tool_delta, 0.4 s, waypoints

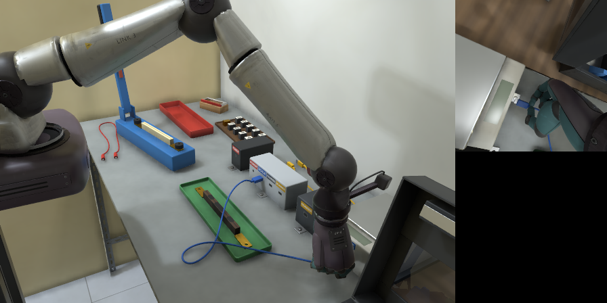R 203 551 589, -9 81 57, 24 58 -78, 0, tips 17 37 107, 19 52 108, 7 45 63, -10 43 56, -22 42 51. Base. Camera 583, 0 46 89, 100 0 0

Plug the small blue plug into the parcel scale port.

R503499502t503516490i503486490m500500500r500500500l501500500 B500500500
